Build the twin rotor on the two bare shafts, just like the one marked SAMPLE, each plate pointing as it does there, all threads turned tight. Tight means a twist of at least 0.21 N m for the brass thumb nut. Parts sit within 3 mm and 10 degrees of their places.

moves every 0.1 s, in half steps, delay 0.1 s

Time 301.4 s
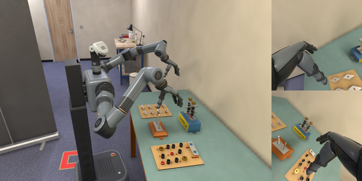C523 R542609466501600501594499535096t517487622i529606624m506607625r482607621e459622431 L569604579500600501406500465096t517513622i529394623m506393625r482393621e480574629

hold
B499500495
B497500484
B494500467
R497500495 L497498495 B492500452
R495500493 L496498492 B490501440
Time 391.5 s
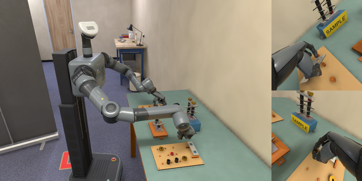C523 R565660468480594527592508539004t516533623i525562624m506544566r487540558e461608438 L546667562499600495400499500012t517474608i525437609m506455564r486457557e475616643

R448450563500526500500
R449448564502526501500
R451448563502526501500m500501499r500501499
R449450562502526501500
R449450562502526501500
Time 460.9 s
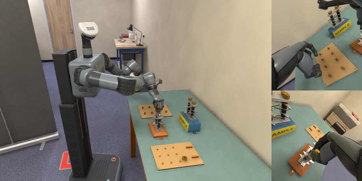C523 R535642514500600500542500409019t516527623i525562624m506565624r486543556e486577456 L518631571500600500401500485015t517475608i526431609m506456575r487460567e466627641

hold
R500498500500498500500t500511497i500498499m500495498e500490500
Rt500504499i500499499m500498499e501482498
R498498499500496500500t500499500i500501500m500501500
R498498499500496500500t500499500i500501500m500501500e500482503
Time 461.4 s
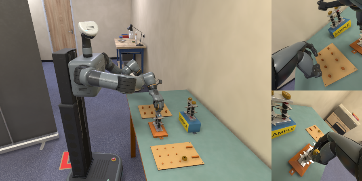C523 R535642515500600499543500410021t516526624i525562624m506565624r486543556e486575457 L518631571500600500401500485015t517475608i526431609m506456575r487460567e466627642

R500498500500496500500t500499500i500502500m500502500
R500498500500488500500t500499500i500503500m500503500
R498500499502452501500t500496500i501506501m500505500r500500501
R498498496502414501500i501506501r500499505
R497498497500394500500i500505500
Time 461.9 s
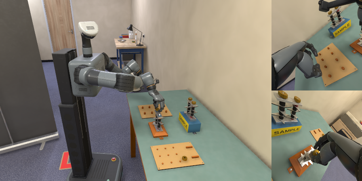C523 R535642515499600500572500431031t516522624i525568625m506570624r487542558e482570450 L519631571500600500401500485015t517475608i526431609m506456575r487460567e466626642

R498498499500390500500t500499500i500503500r500499505
R500500500500390500500r500499505
R499500502501390498500t500501500r500499505e432480441
R497500500502392501500r500499504
R498498499502396501500
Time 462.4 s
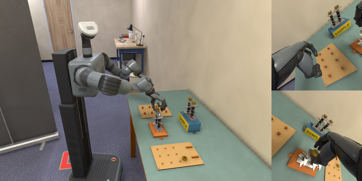C523 R534642515499600498596501526033t516522624i526571625m506571624r487540566e465565434 L518631571500600500401500485015t517475608i526431609m506456575r487460567e466627642

R500498500503412500500
R502498501503432500500e495464503
R502496501503442500500
R502496501502444501500
R500498500500446500500
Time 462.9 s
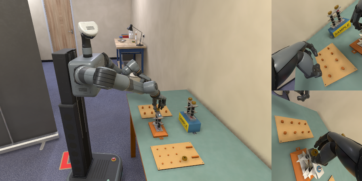C523 R534642515500600500559500581033t516522624i526571625m506571624r487540567e464556435 L518631571500600500401500485015t517475608i526431609m506456575r487460567e466627642

R498500499500446500500e517498514
R497502500499446502500
R497500500499442502500
R496500499500424503500
R497500497502404501500e549554532
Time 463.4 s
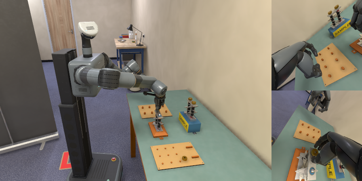C523 R534642514501600499506501600033t516522624i526571625m506571624r487540567e470563438 L518631571500600500401500485015t517475608i526431609m506456575r487460567e466627642

R497502497502394501500
R498502499499392502500e560536565
R498502499499392502500
R498500499499390502500e556520583
R497502497497390500500
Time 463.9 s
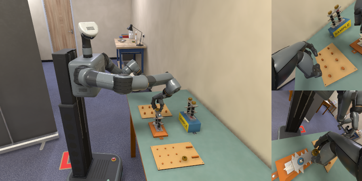C523 R534642514500600502418499557033t516522624i526571625m506571624r487540567e485573455 L519631571500600500401500485015t517475608i526431609m506456575r487460567e466627641

R500502497497396500500e537508575
R501500498497432500500
R501500498496474499500
hold
hold
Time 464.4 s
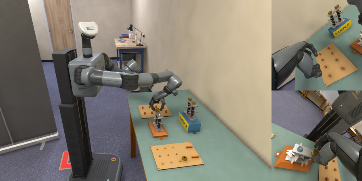C523 R534642514500600501400500509033t516522624i526571625m506571624r487540567e490574465 L518631571500600500401500485015t517475608i526431609m506456575r487460567e466627642

hold
hold
R500500500500502500500t500506500i500495500m500495500
R498500499500504500500
R500500497i500495500
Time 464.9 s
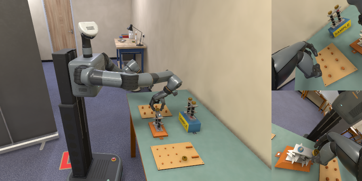C523 R534642513500600500401500511026t516525624i525567625m506568624r487540567e490574465 L518631571500600500401500485015t517475608i526431609m506456575r487460567e466627642

Rt501500500i500495500m500495500
Ri500495500m500495500
Ri500495500m500501500
Rt500502500i500499500m500499500
Rt500508498i500498499m500497499r500500499
Rt500512497i500496498m500494498r500500497
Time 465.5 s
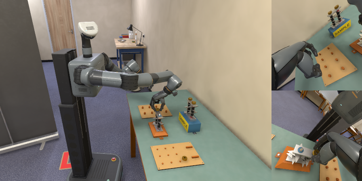C523 R534642513500600500401500511022t517526624i525563625m506565625r487540566e490574465 L518631571500600500401500485015t517475608i526431609m506456575r487460567e466627642

Rt501509498i500496499m500495498
Rt501509498i500496499m500494498r500500497
R499498502500508500500r500500497
R499498502500546500500r500500497
R499500502500588500500m500495498r500500497e475494443
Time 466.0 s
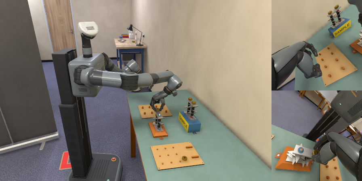C523 R534642513500600500403500526020t517527623i525562624m506565625r487540562e488574462 L519631571500600500401500485015t517475608i526431609m506456575r487460567e466627642

R500498500500606500500
R502498501500610500500t501511498i500495499m500494498r500501497e450478422
R502498501501612498500t501512497i500495498m500493497
R502498501501610498500t501512497i500494498m500492497r500501498
R503498500501606498500r500501498e438456441
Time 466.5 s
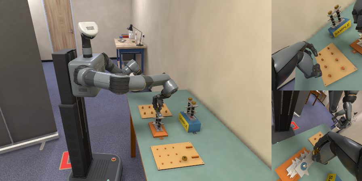C523 R534642514500600499472501596019t517528623i525562624m506565625r487541558e475569442 L518631571500600500401500485015t517475608i526431609m506456575r487460567e466627642

R503498500501602498500r500501499
R503496500501582498500r500501499
R503498500501560498500e476458491
R504498501501550498500e486450504
R503498500501546498500e491444514
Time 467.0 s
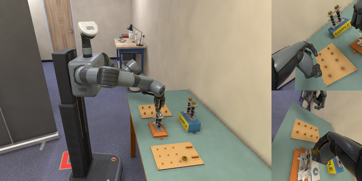C523 R534642515500600499537501593019t517528623i525562624m506565625r486543556e467558437 L518631571500600500401500485015t517475608i526431609m506456575r487460567e466627642

R503498500500546497500
R500498500500546500500t501510497i500495498e493474505
R498498499502544501500t501512497
R501498498501544498500t501510498i500496499m500493498
R501498498500546497500t501508498i500497500m500494498
